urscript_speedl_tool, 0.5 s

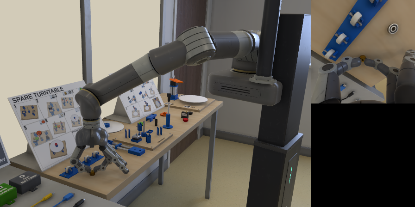R -215 540 1000, 0 100 0, 98 0 21, 6, tips 0 -17 158, 30 119 162, 0 13 160, -30 119 162. Base. Camera 1356, 1 27 96, 100 -3 0

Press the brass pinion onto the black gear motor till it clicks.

speedl(in_tool([0.000, 0.001, -0.020, 0.00, 0.00, 0.00]), a=5)
rq_move(255)
set_thumb([0.000, 0.004, -0.004])
set_index([0.000, -0.008, 0.006])
set_middle([0.000, -0.008, -0.005])
set_ring([0.000, -0.025, 0.016])
set_base([0.000, 0.000, 0.000])
